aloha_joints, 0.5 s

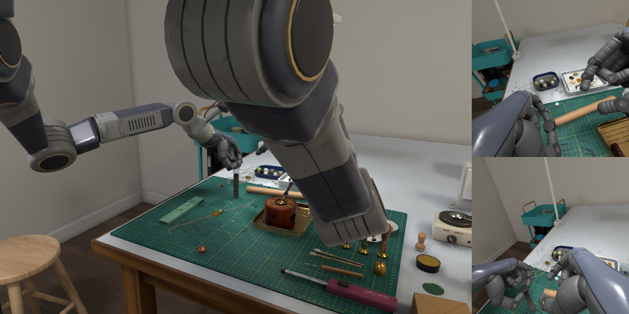R joints 11 47 -35 64 57 -54 21, 644 27 158, -9 71 -69, 99 15 4, 14, tips 15 26 124, 16 67 125, 6 43 73, -10 40 65, -21 39 59. L joints 33 50 -66 74 40 -52 48, 639 100 90, 6 -46 -88, -99 -14 0, 6, tips 18 -32 106, 18 -61 108, 6 -45 63, -10 -42 56, -22 -42 51. Torso joints 535. Camera -166 -333 401, 84 46 -29, 48 -88 0
[0.584, 0.871, -1.152, 1.300, 0.700, -0.914, 0.837, 0.06, 0.018, -0.032, 0.106, 0.018, -0.061, 0.108, 0.006, -0.045, 0.063, -0.010, -0.042, 0.056, -0.022, -0.042, 0.051, 0.190, 0.825, -0.613, 1.113, 1.003, -0.948, 0.367, 0.15, 0.015, 0.026, 0.124, 0.016, 0.067, 0.125, 0.006, 0.043, 0.073, -0.010, 0.040, 0.065, -0.021, 0.039, 0.059, 0.535]

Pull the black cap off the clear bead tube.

[0.584, 0.870, -1.152, 1.297, 0.700, -0.911, 0.835, 0.00, 0.018, -0.039, 0.102, 0.020, -0.051, 0.103, 0.006, -0.045, 0.062, -0.010, -0.041, 0.057, -0.022, -0.042, 0.051, 0.055, 0.773, -0.597, 0.943, 1.034, -0.747, 0.292, 0.18, 0.015, 0.024, 0.124, 0.015, 0.070, 0.125, 0.006, 0.044, 0.075, -0.010, 0.040, 0.066, -0.021, 0.039, 0.060, 0.535]
